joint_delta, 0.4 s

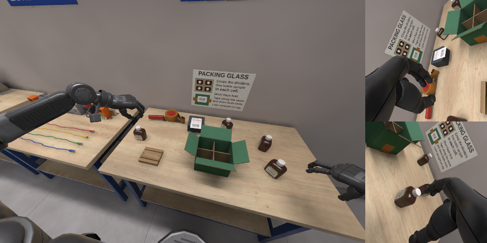R joints -3 41 36 115 71 -84 -47, 384 -440 200, 33 -10 -94, 74 65 19, 91, tips 15 -7 124, 24 97 126, 6 101 125, -10 40 67, -21 39 60. L joints 78 82 -71 108 101 -48 -35, 469 340 303, 35 1 -94, -58 79 -20, 22, tips 15 -28 124, 23 -65 126, 6 -65 125, -10 -41 66, -21 -40 59. Torso joints 373. Base. Head 13 40. Camera 73 19 655, 74 18 -64, 23 -97 0

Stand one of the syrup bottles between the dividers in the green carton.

R615474296498252540692464t500519500i500481500m500480500r500500499l500500500 L498500499500500503499501t500500500i500500500m500501500r500500500l500500500 T502 B500500500 E500500
